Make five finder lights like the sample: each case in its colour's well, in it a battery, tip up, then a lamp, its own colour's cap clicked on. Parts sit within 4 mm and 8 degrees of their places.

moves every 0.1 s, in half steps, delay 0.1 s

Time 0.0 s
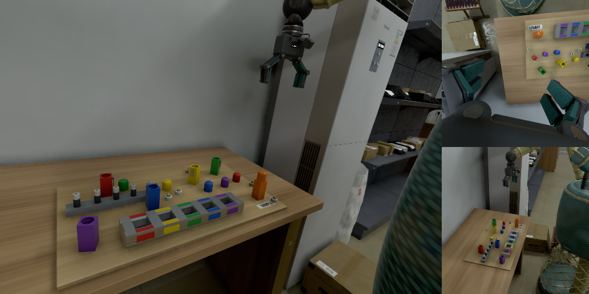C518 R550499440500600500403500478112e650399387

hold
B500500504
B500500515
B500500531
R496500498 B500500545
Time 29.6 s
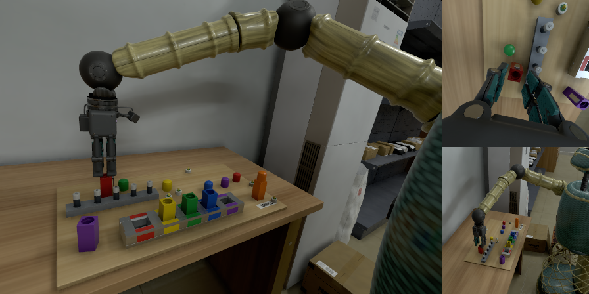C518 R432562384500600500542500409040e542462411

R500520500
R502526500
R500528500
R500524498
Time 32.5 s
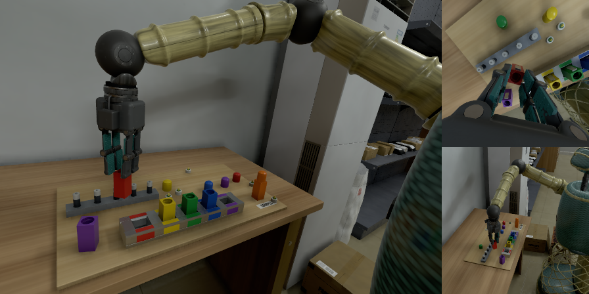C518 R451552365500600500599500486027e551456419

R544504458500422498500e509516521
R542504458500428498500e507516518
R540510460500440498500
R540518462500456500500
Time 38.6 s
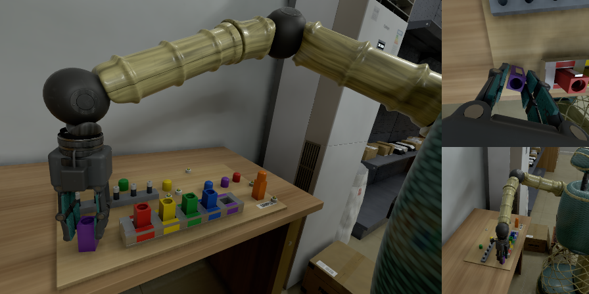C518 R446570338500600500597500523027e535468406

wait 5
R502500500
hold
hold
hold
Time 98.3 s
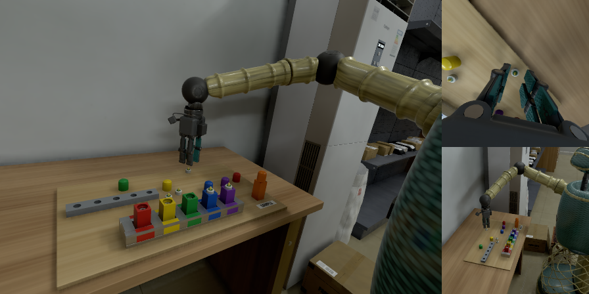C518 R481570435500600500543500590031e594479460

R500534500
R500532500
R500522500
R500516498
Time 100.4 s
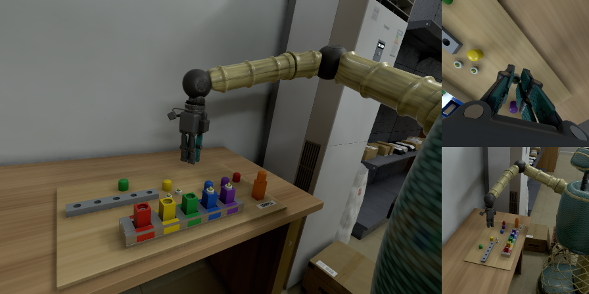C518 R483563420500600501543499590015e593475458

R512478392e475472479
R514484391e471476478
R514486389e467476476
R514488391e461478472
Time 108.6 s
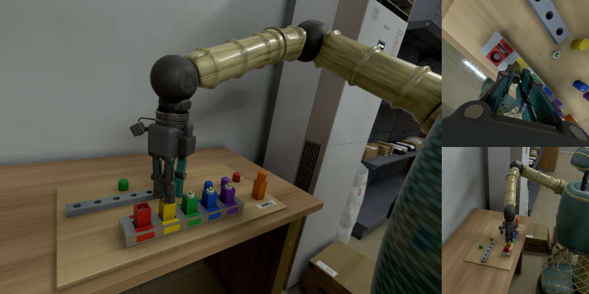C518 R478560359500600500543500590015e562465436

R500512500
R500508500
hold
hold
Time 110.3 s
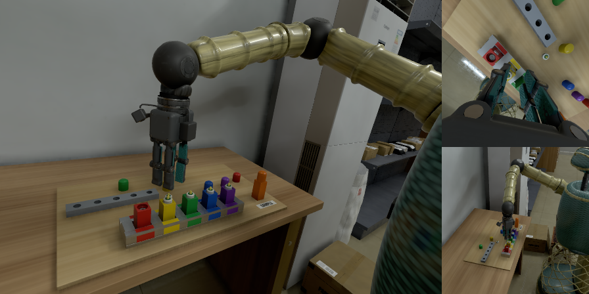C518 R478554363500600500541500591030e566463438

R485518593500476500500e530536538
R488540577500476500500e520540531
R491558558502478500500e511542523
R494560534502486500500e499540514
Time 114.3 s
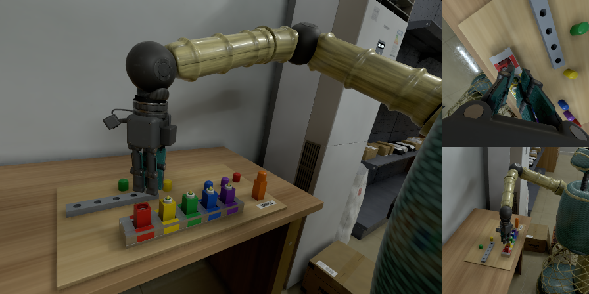C518 R468556355500600501518499598015e556468431

R499516488
R500512496
R500506500
hold
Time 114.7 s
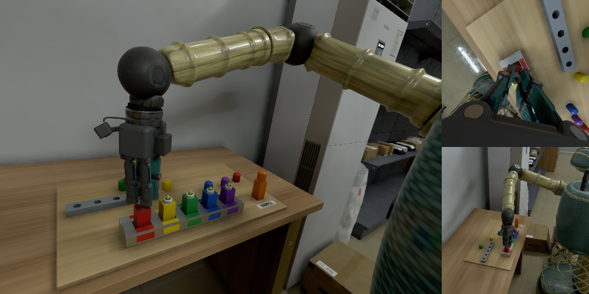C518 R467559351500600500518500598015e553469429

hold
hold
R500506500
R500512500
R500514500
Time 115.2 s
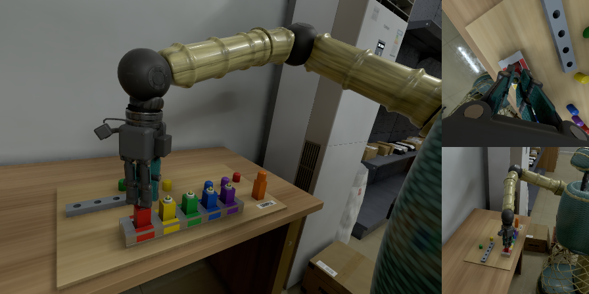C518 R467560351500600500518500598015e553469429

R500512500
R500508500
hold
hold
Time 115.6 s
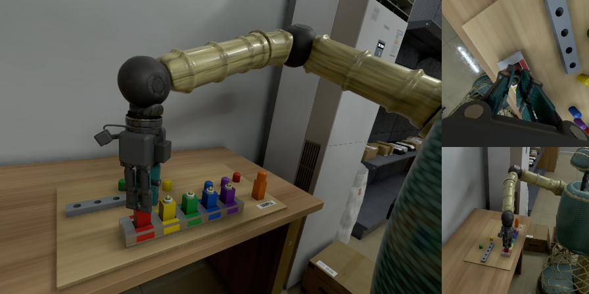C518 R467563351500600500518500598015e552470429

hold
R500498500500500500515
hold
R500500500
hold
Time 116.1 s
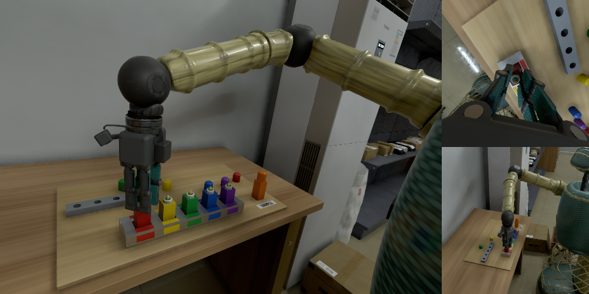C518 R467563351500600500518500598030e552470429

hold
hold
R500482498500500500508e504496502
R498464500e508488502
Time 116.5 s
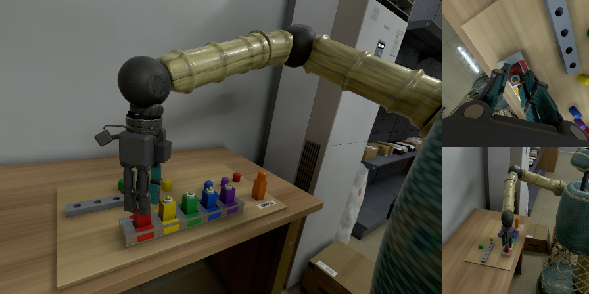C518 R467562351500600500518500598030e552470429

R495460510e510484503
R487466521e510488505
R469480546e509502511
R454494574e507516514
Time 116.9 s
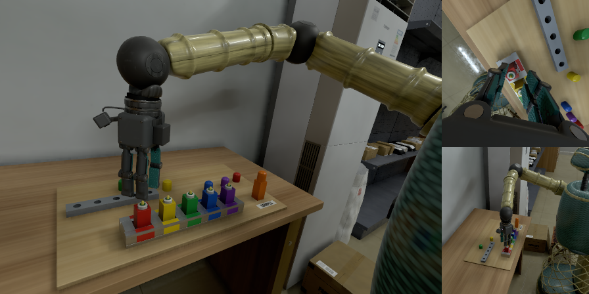C518 R465554354500600500518500598038e554468430

R445506589e505524516
R443510593e499528512
R441514593e497530510
R443518593e494530506
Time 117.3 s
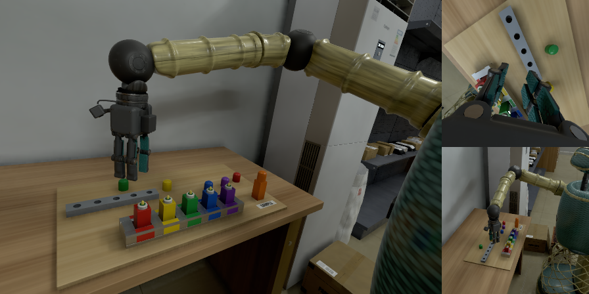C518 R453556374501600500518500598038e555473432

R445528589e490534503
R450536581e486540501
R463548556e486538499
R480550531e490532499
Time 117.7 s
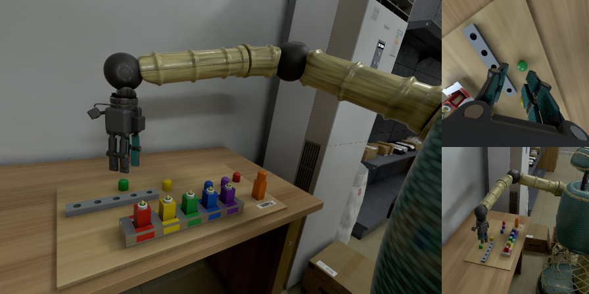C518 R441562392501600499518500598038e552481433

R491536510e494520500
R498518502
R500508498
hold
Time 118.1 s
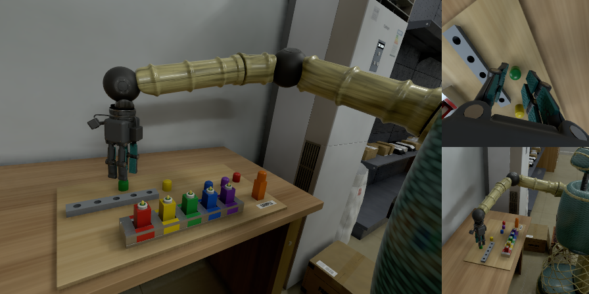C518 R440569395500600500518500598038e551486433

hold
R500498500
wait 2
R500512500500500500495
R500526500
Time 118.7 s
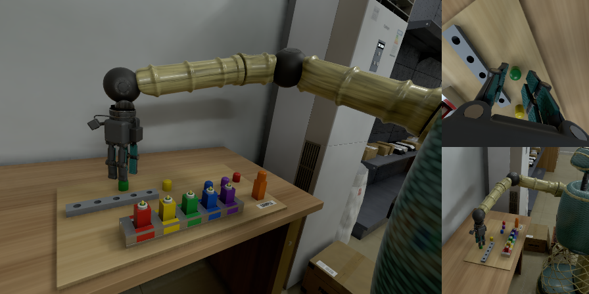C518 R440569395500600500518500598038e551486433

R500532500
R500528500
R502522500e502516504
R500516500
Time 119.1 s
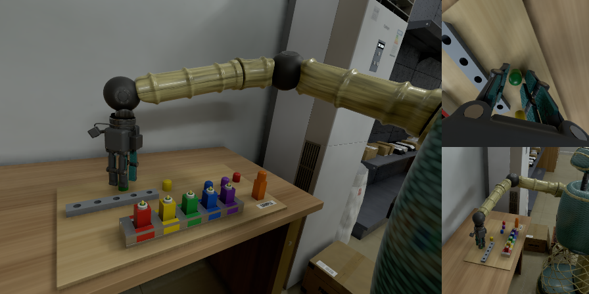C518 R440575395500600500518500598033e550488433

R500508500
hold
hold
hold
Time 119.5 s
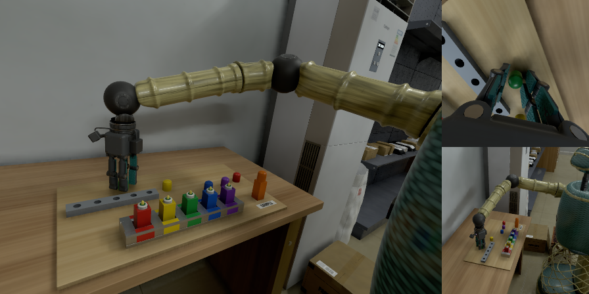C518 R440577394500600500518500598033e550490433

R500500500500500500477
hold
hold
hold
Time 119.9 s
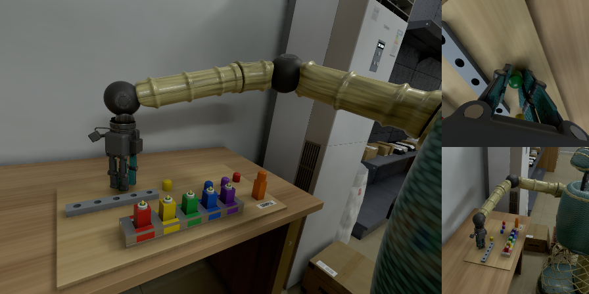C518 R440577394500600500518500598025e550490433

hold
hold
R500484500
R504464498
R515438491e516462505
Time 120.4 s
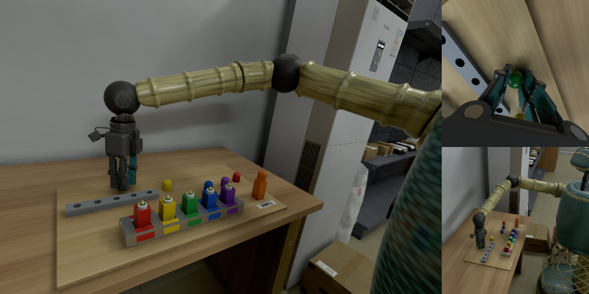C518 R440576395500600500518500598024e550489433

R529424482e525456511
R550426471e537450518
R568440464e545450522
R580458456e547456525
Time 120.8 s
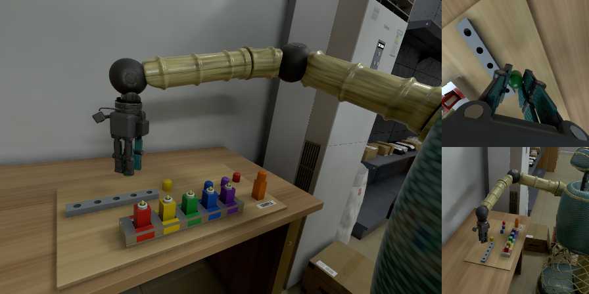C518 R446562391499600500518500598024e555480436

R587470451e545462522
R589480449e545464520
R591488449e541470518
R591490449e539474518
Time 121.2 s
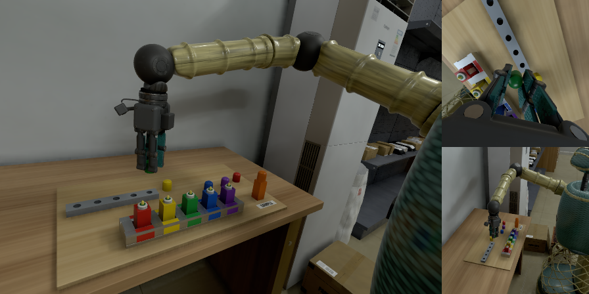C518 R464554381499600501518500598024e566470441

R589492449e537476516
R581494454e531480512
R568498462e526486509
R546508472
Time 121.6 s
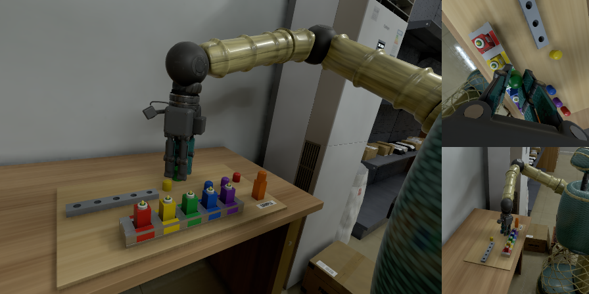C518 R483552370499600501518500598024e574465444

R525516485
R510516495
R502512500
R500506500
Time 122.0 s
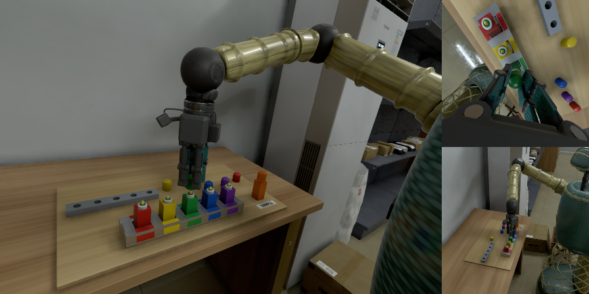C518 R490555367500600500518500598024e575464445

hold
hold
R500506500
R500512500
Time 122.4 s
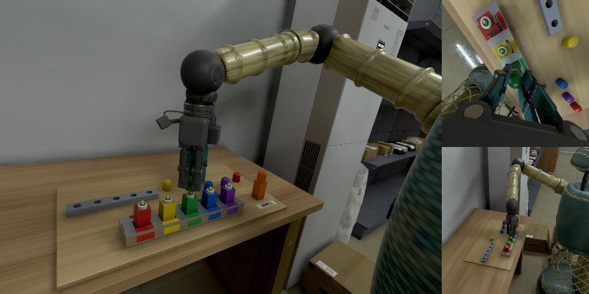C518 R490556367500600500518500598024e575464445

R500516498
R500518498
R500520500e494516504
R500520500
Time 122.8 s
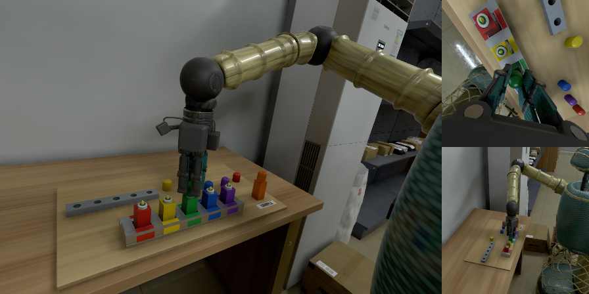C518 R490559366500600500518500598024e574466445

R500518500
R500524500
hold
hold
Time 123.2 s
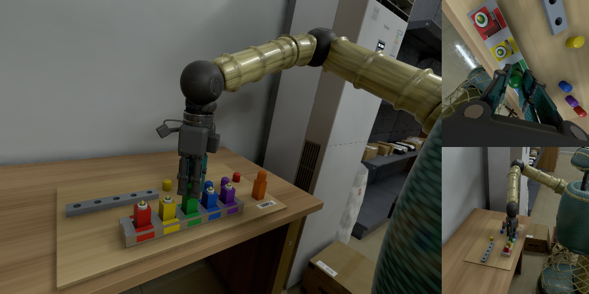C518 R490560367500600500518500598024e574467445

R500512500
R500504500
R500502500
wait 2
R500502500500500500514
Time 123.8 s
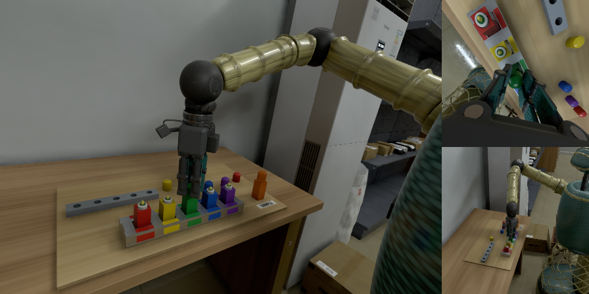C518 R490560367500600500518500598024e574467445

hold
hold
hold
hold
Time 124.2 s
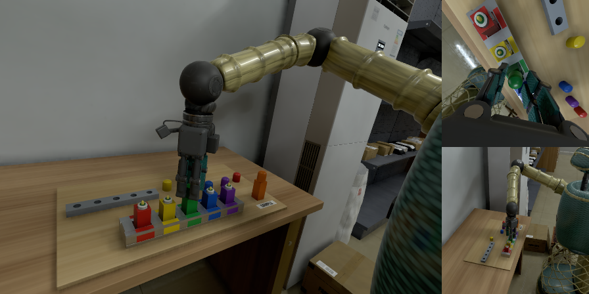C518 R490561367500600500518500598038e574467445

hold
R500482498
R500464500e510486501
R502454502e514484501
R503456510e520482503
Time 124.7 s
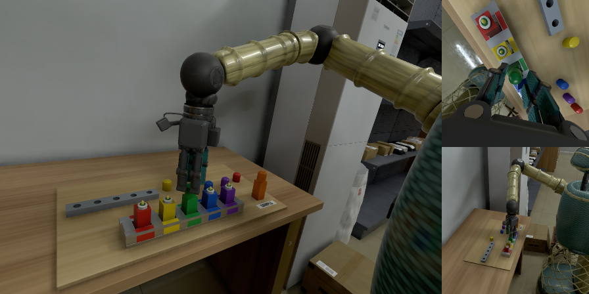C518 R490555367500600500518500598038e575465445

R510468539500506500500e537488516
R518484569500512500500e554498531
R525500589500518500500e566506538
R527510598500524500500e570510538
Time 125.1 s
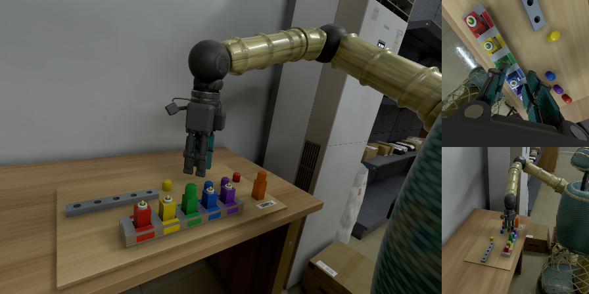C518 R493550377500600500524500597038e583462448

R527518598500526500500e570512536
R525526595500528500500e562516531
R522546583500526500500e547524527
R516562567502522500500e529530522
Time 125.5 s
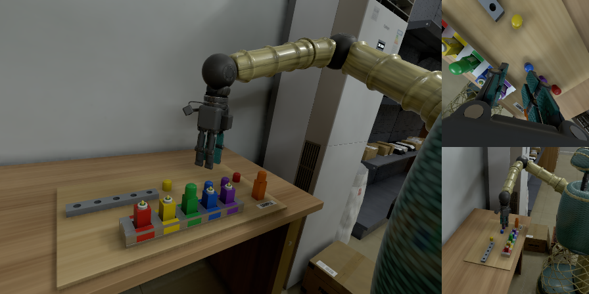C518 R498555398499600499543501590038e598466456

R510564539502514498500e509530515
R505556516e496526508
R500536502e494516504
R500516500
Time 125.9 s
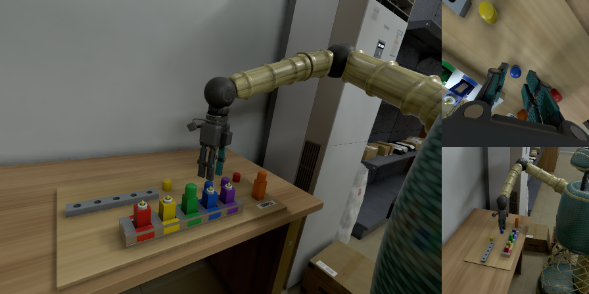C518 R501568406500600500551500586038e601472460

R500504498
hold
hold
hold
R500512500500500500495
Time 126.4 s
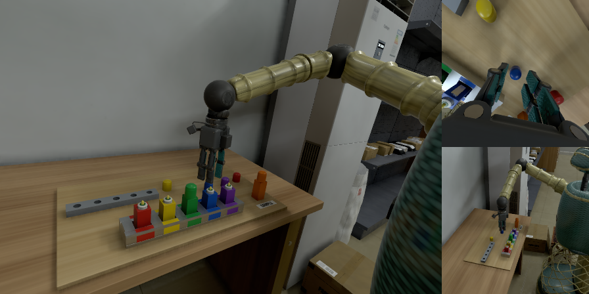C518 R500569406500600500551500586038e601473460

R500526500
R500532500
R500530500
R500522500e496516504
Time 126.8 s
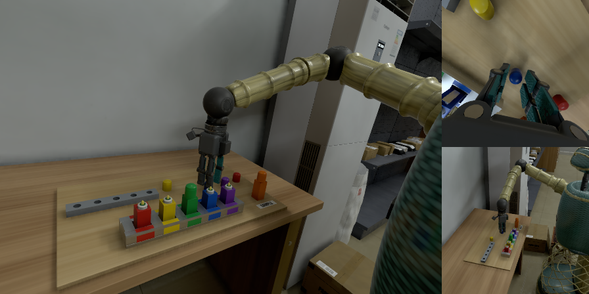C518 R500574406500600500551500586033e599475460

R500514500
R500508500
hold
hold
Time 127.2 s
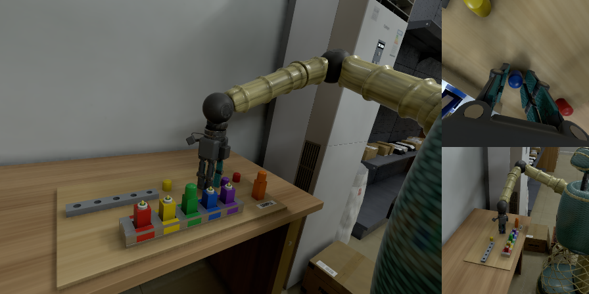C518 R500577406500600500551500586033e599477461

hold
R500500498500502502477
hold
R500498500500500500500
hold
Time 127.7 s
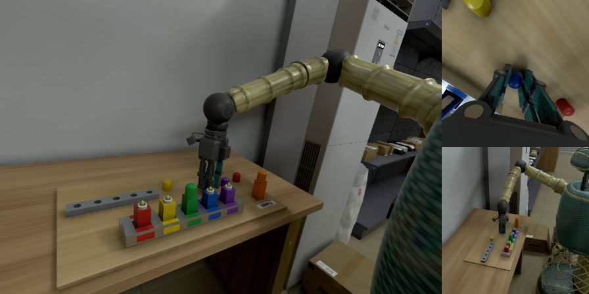C518 R501577406499600500551500586024e599477461

hold
hold
R500484500
R500464498
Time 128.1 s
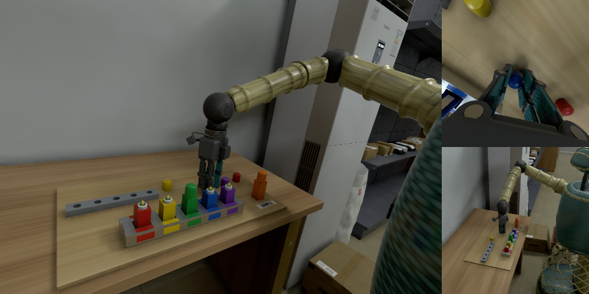C518 R501577406500600500551500586024e599477461

R501434490e512468495
R501414480e511462491
R500414462e501454484
R501426440e487454477
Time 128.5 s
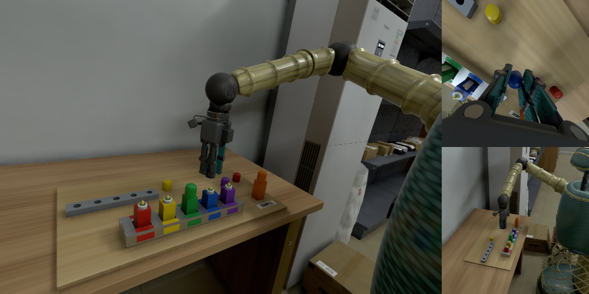C518 R501562403499600500551500586024e601471460

R502450418e471462474
R503474406e457472472
R501488406e453478471
R500496418e455486476
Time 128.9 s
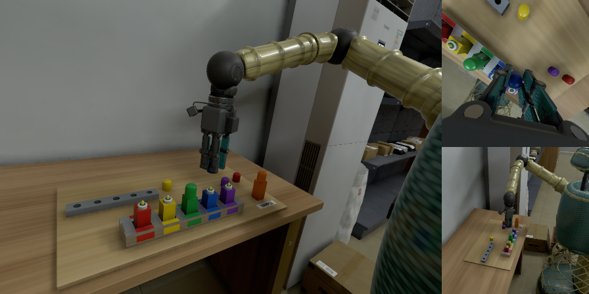C518 R501552385500600501551500586024e596462454

R501508442
R502518468
R501518488
R500510498
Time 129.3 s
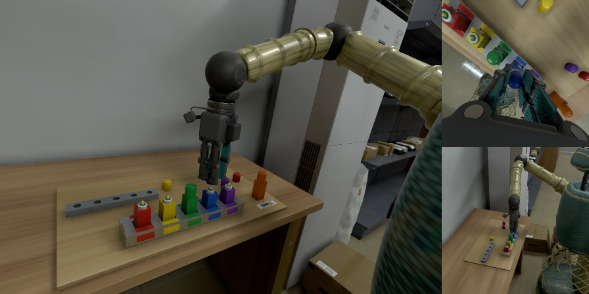C518 R502554374500600500551500586024e588460450

R500504500
hold
hold
R500506500
R500512500
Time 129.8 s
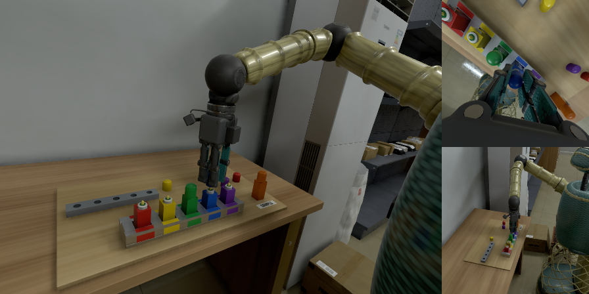C518 R502555374500600500551500586024e587461450

R500518500
R500520500
R500520500
R500518500e494514502
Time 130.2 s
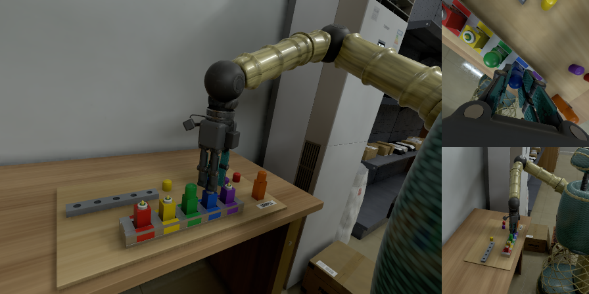C518 R502559374500600500551500586024e586462450

R500516498e496516504
R500522500
R500522500
R500518500
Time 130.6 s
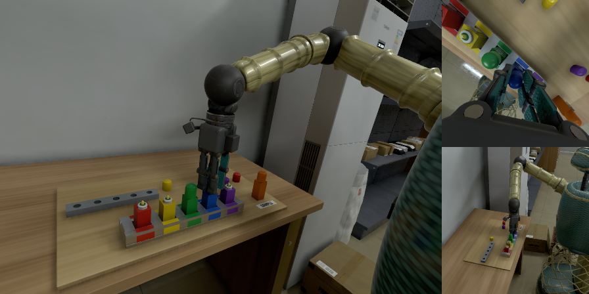C518 R502560374499600500551500586024e586463450

R500510500
R500502500
R500500500
hold
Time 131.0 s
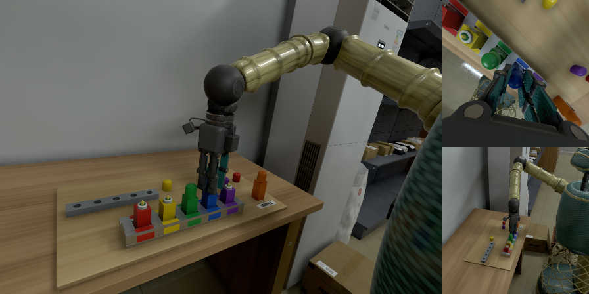C518 R501560374500600500551500586024e586463450

hold
R500500498500500500514
hold
hold
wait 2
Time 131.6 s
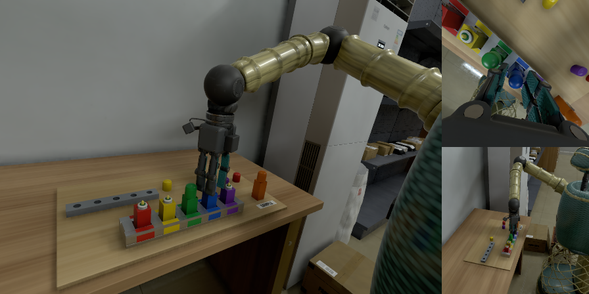C518 R501560374500600500551500586038e586463450

hold
R500480500
R500462500
R502454504e518482501
R503456512e524488505
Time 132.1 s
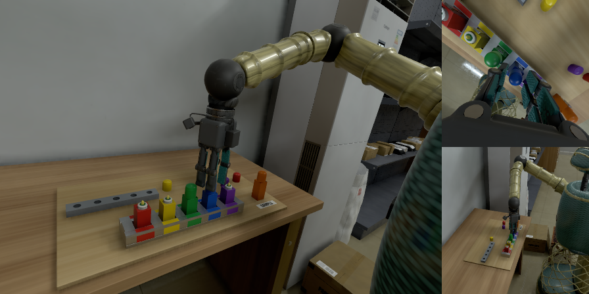C518 R502556374500600500551500586038e587461450

R512470543e543496518
R522488573e563506529
R529502596e574516536
R531510602e578522536
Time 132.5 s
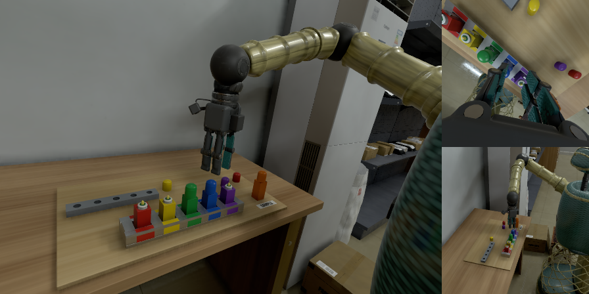C518 R504550383500600500551500586038e596460453

R529516602e574524532
R529524600e569526528
R525542589e555534525
R522560571e539540522
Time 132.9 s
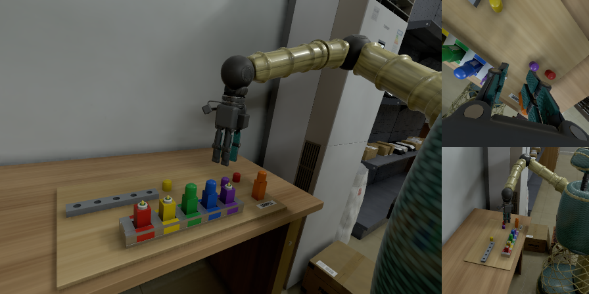C518 R510553405500600500551501586038e613465461

R512564543e517536517
R505558520e499530510
R500538504
R500520500
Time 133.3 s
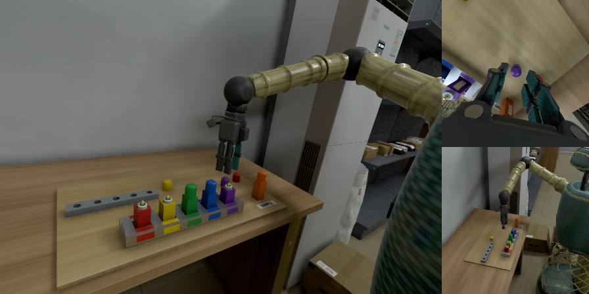C518 R514566416500600500551501586038e618473465

hold
R500500498
hold
hold
R500512500500500500495
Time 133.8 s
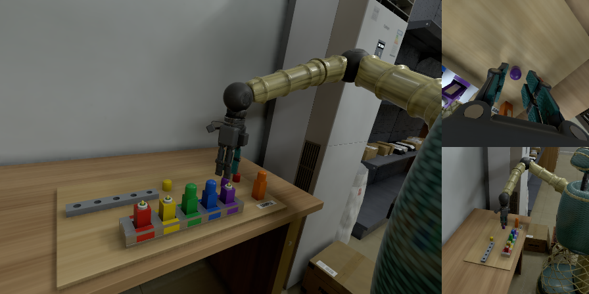C518 R514569416500600500551500586038e617474465

R500526500
R498532498
R498530498
R500524500e496516504
